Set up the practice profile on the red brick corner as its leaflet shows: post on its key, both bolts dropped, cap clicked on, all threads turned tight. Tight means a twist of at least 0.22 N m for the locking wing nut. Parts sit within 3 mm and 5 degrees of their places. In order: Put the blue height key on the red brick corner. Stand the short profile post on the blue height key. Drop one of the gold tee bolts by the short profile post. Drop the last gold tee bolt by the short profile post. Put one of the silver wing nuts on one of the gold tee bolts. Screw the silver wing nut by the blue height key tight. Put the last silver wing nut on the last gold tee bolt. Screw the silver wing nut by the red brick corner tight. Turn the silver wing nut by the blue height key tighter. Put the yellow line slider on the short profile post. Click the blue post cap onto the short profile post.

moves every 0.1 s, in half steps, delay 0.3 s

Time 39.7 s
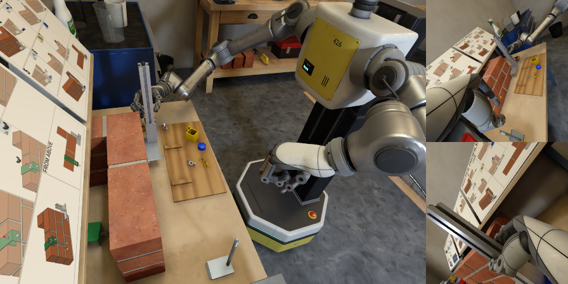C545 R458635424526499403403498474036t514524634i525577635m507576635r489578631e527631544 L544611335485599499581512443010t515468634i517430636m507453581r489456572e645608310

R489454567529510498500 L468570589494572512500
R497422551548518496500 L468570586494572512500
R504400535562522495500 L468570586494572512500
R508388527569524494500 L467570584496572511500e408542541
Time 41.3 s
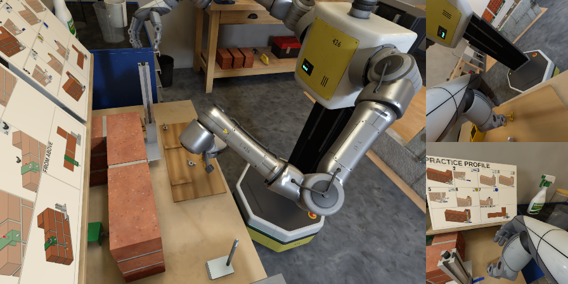C545 R455589450495590456404508526047t513519634i525583636m506583635r489583631e513547550 L515665400481594528418500442010t515468634i517430636m507453581r489456572e581626340

hold
R500500500
R502500499 L498498501
hold
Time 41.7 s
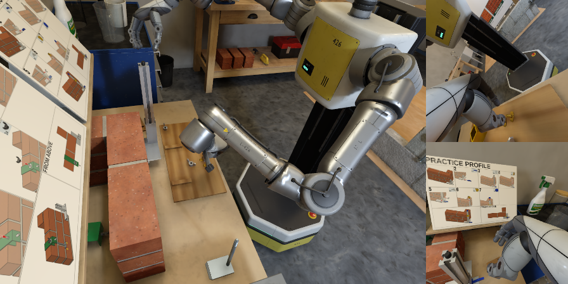C545 R455589449495590456404508526047t513519634i525583636m506583635r489583631e512547550 L515665399480594528419500442010t515468634i517430636m507453581r489456572e581626339

hold
hold
Ri500501500
Rt499495501i499507501m500491496r500496499
Rt497485502i496516502m499473480r499478489
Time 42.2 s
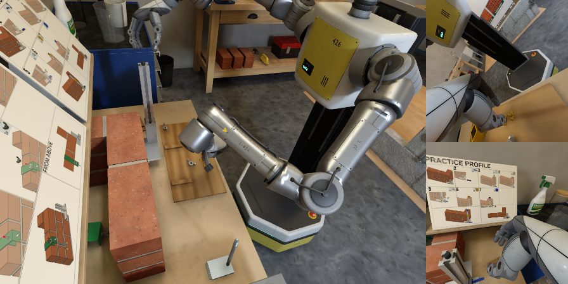C545 R455589449495590456404508526048t513519634i525583636m506583635r489583631e512547550 L515665399480594528419500442010t515468634i517430636m507453581r489456572e580626339

Rt496477500i494524499m500469463r499463467
Rt497479498i494521497m501478454r501468450
Rt498486497i496512497m501491471r501485459
Rm501498486
Rm500500495r501499493
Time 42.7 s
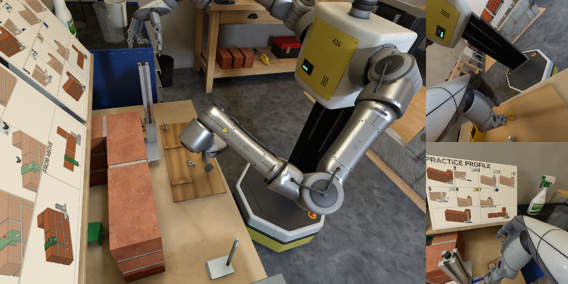C545 R455589449495590456404508526066t510496635i519608635m506549596r488545596e512547550 L515665399480594528419500442010t515468634i517430636m507453581r489456572e581626339

Rr500501495
hold
hold
hold
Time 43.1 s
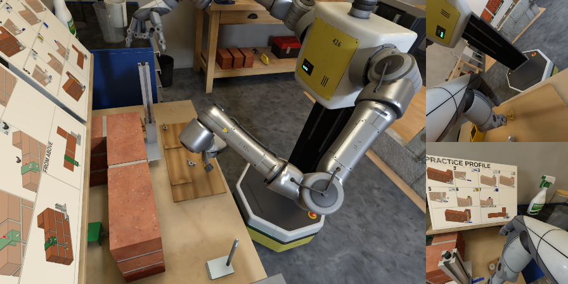C545 R455589449495590456404508526074t509490633i517612634m507547581r489542573e512547550 L515665399480594528419500442010t515468634i517430636m507453581r489456572e581626339

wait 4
L500526510
L495554519501498502500
L493560521
L494544515498498501500
L497524510498498501500
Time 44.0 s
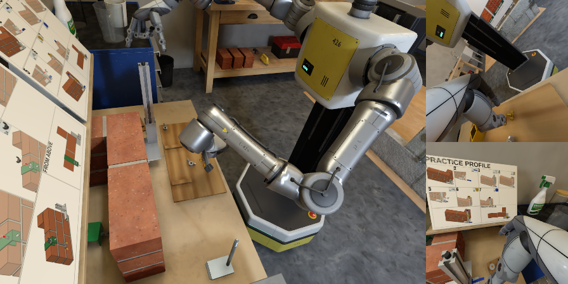C545 R455589449495590456404508526074t509490633i517612634m506547580r489544571e512547550 L515668401480594528419500442010t515468634i517430636m507453581r489456572e581628342

hold
L502500499
hold
hold
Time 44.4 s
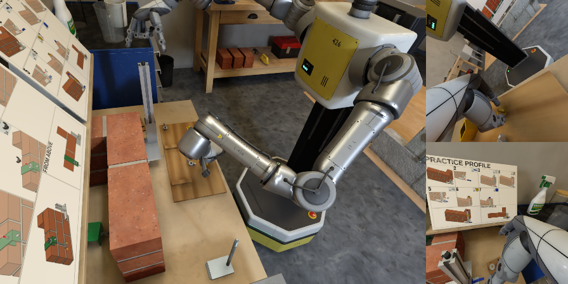C545 R455589449495590456404508526074t509490633i517612634m506547580r489544571e512547550 L513676403480594527420500441010t515468634i517430636m507453581r489456572e580631344

hold
L503498500
hold
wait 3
Lt500499500i500502500
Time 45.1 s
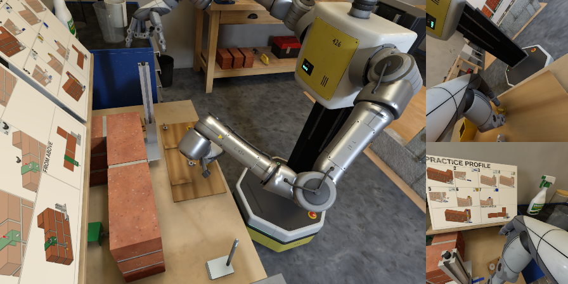C545 R455589449495590456404508526074t509490633i517612634m506547580r489544571e512547550 L513676403479594527420500440010t515468634i517430636m507453581r489456572e580631344

Lt501496500i500505500
Li500505500
Lt501496500i501506500
Lt501496500i501506500
Lt501496500i501506500
Lt500496500i500506500
Lt500498500i500503500
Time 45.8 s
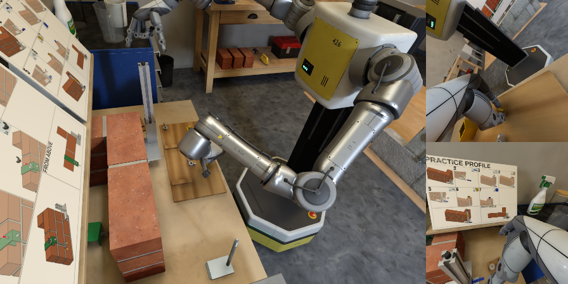C545 R455589449495590456404508526074t509490633i517612634m506547580r489544571e512547550 L513676403479594527420500440003t516464634i517436636m507453581r489456572e580631344

Lt500496498i501506497m500500499r500500499
Lt501490496i502511495m500500496r500500497
L502494499t501485495i502514494r500500497
L501470502t501486496m500500497r500500497
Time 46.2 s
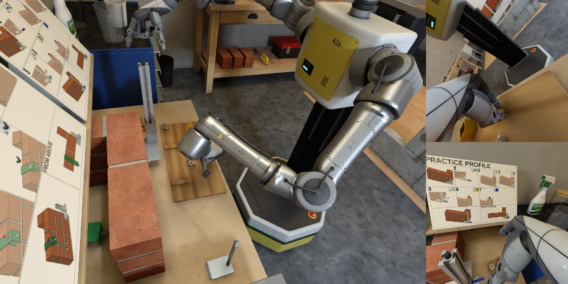C545 R455589449495590456404508526074t509490633i517612634m506547580r489544571e512547550 L513676403479594527420500440000t517462635i517441637m507453581r489456572e580631344

L500442503499500506500t501487496m500500497r500500497
L487414513498496524500t501488496m500500497r500500497
L473396524496492541500t501487496m500500497r500500497
L465388533495490555500t501487496m500500497r500499497
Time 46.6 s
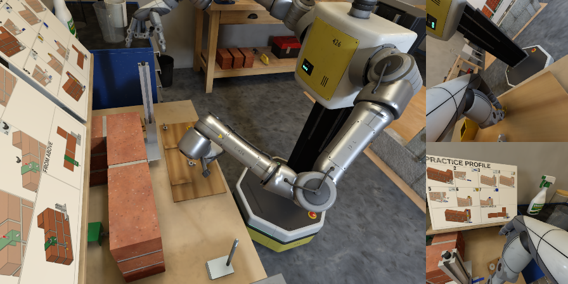C545 R455589449495590456404508526074t509490633i517612634m506547580r489544571e512547550 L513674403479594527420500440000t517460634i518442636m507453577r489456568e580630344

L460386536495490562500t501487495m500500497r500499497
L458388538495488565500t501488495m500500497r500499497
L457388539495488565500t501488495m500500497
L457388539493488566500t501488496m500499497r500499498e480500520
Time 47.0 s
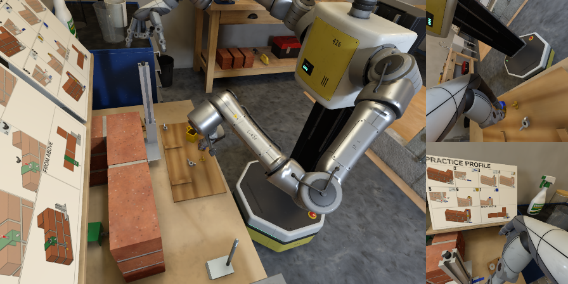C545 R455589449495590456404508526074t509490633i517612634m506547580r489544571e512547550 L506652408451584522427474437000t517460634i518442636m507453572r489455564e580625339

L455388540493488566500t500487496
L454390539493488566500t500487496r500499499
L453392537493488566500t500487496
L451392538493488566500t500487496e470512546
